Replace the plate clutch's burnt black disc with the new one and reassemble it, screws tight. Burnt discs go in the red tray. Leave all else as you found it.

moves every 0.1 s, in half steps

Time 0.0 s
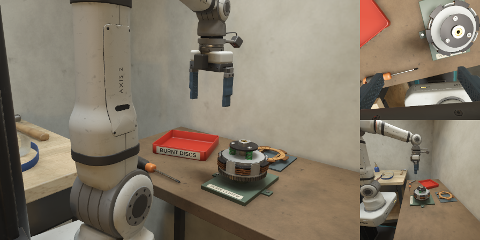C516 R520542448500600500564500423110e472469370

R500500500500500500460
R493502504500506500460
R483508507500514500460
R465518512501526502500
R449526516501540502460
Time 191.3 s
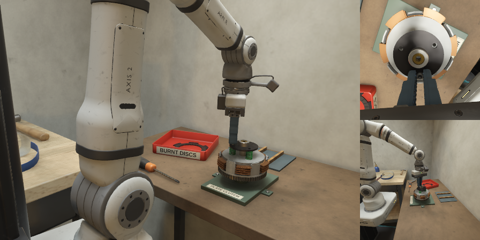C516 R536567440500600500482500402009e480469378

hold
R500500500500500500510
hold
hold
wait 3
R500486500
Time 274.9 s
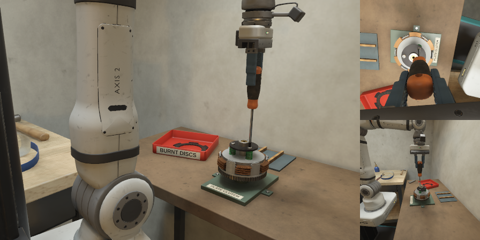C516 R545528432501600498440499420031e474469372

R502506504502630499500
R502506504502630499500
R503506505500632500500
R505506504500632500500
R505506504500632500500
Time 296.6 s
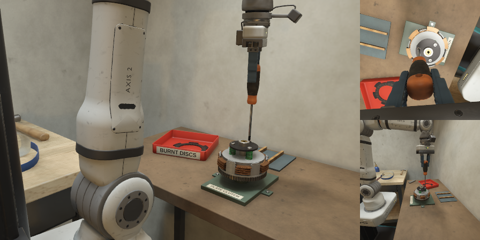C516 R547528443501600499456500410031e481470378

R501506506500630500500
R501506506500630500500
R503506505500632500500
R503506505500632500500
R504506503500632500500
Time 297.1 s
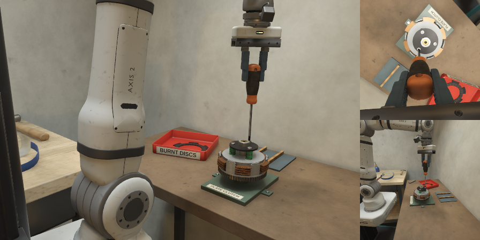C516 R547528445500600498400500500031e482470380

R504504503500624500500
R503498501500582500500
R501490502500528500500
R498488501500458500500
R497492499500406500500
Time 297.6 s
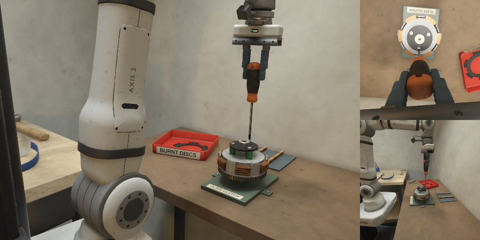C516 R548526445499600499411500545031e482470380

R496498497500378500500
R497500495500372500500
R497500495502372499500
R497498495502372499500
R500498496500370500500
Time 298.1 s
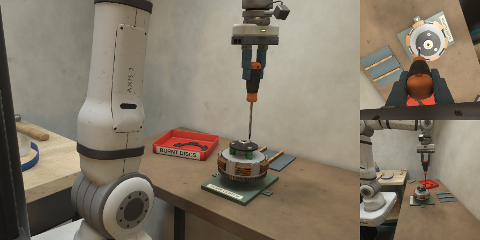C516 R547526444501600499412500452031e481470379

R502500495498370501500
R503500496498370501500
R503500496500372500500
R503498496502370499500
R504500498500370500500
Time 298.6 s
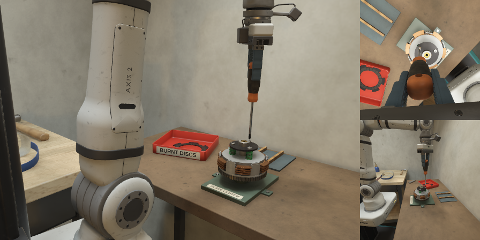C516 R547526443502600500504500400031e480470378

R504500498500370500500
R504500500500372500500
R504498500500372500500
R503498501500370500500
R504500503500370500500
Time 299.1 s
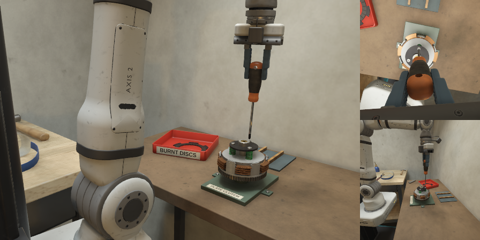C516 R548526443501600501591500459031e481470378

R504500503500370500500
R502500504500370500500
R500498504502370499500
R500498504502372499500
R500498504502380499500
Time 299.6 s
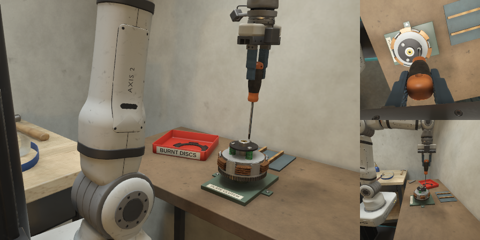C516 R549526444499600501570500572031e482470380

R499500503500420500500
R500500500500464500500
hold
hold
hold
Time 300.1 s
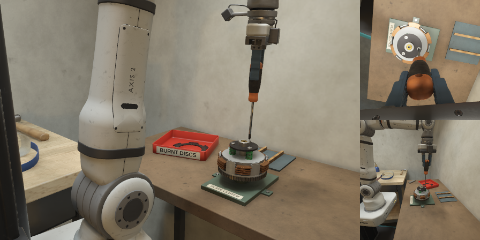C516 R549526444499600500540500592031e483470380

R500508500
R500514500500508500500
R501512497500550500500
R501506497500596500500
R500506496500624500500
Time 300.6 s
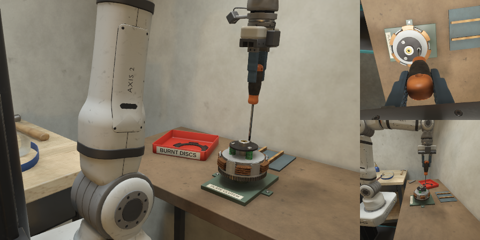C516 R549528444499600501574500568031e482470379

R500506496498630501500
R498506496498630501500
R498506496498630501500
R496506497498630501500
R496506497498632501500
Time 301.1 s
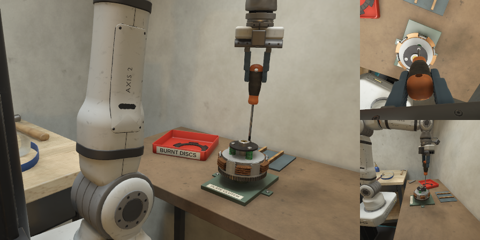C516 R548528443501600501594500465031e481470378

R496506500498632501500
R496506500500630500500
R496506500500630500500
R496506502501630502500
R497506504499632503500
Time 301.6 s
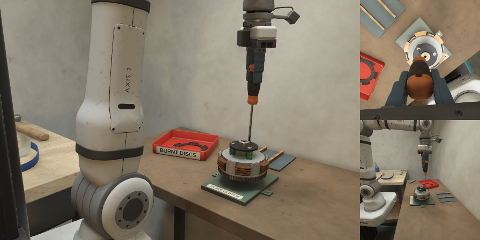C516 R547528443501600500510500400031e480470378

R497506506498632501500
R497506506500630500500
R498506505500630500500
R500506504501630502500
R501506506500632500500
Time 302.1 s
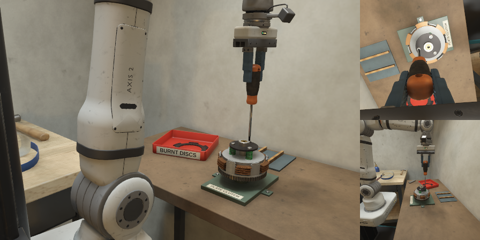C516 R547528444500600499415500447031e481470379

R501506506500632500500
R503506505500630500500
R504506503500630500500
R504504503500622500500
R503496501500582500500
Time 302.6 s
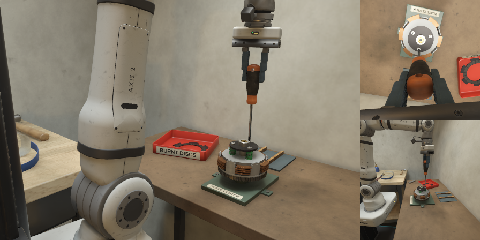C516 R547528445499600499413500549031e482470380

R501490502500528500500
R498488501500458500500
R495492498502406499500
R496498497502378499500
R497500495500372500500
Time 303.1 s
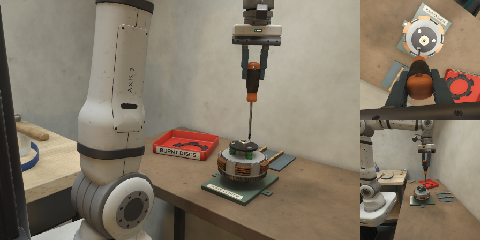C516 R547526445500600499400500494031e482470379

R498500496500372500500
R498500496500372500500
R500498496500370500500
R502498495500370500500
R502500495500370500500
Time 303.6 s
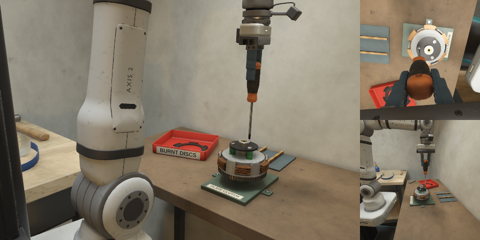C516 R547526444501600499461500408031e481470379

R502500495500372500500
R503500496500370500500
R504500498500370500500
R504500500500370500500
R504498500500372500500
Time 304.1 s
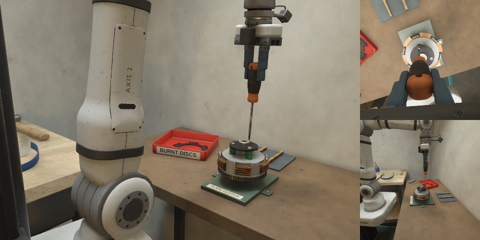C516 R548526443501600501565500424031e480470378

R505498502500372500500
R505500502500370500500
R503500501500370500500
R503500501500370500500
R502498504502372499500
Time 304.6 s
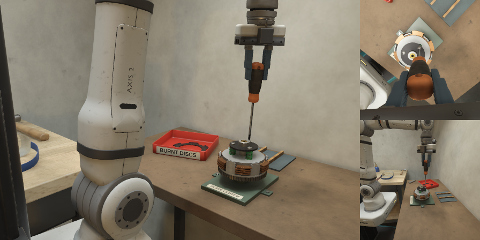C516 R549526443500600501597500524031e482470379

R503498505502370499500
R500498504500370500500
R500500504500378500500
R499508503500420500500
R500514500502474499500
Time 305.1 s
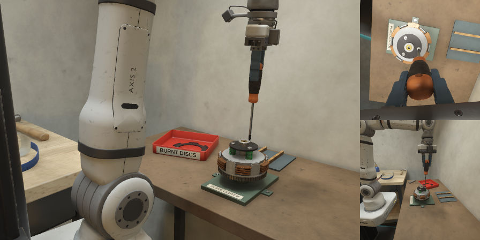C516 R549527444499600500542500591031e483470380

R499512498500544500500
R501506497500596500500
R500506496500624500500
R500506496500630500500
R498506496500630500500
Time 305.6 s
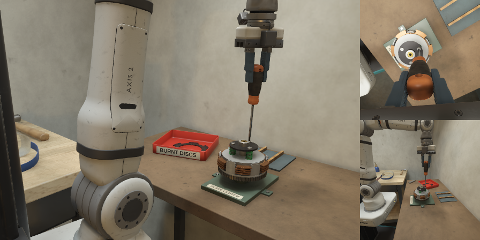C516 R549528443500600501595500530031e482470379

R499506498499632503500
R496506497500632500500
R496506497500632500500
R496506500500630500500
R496506500501632502500
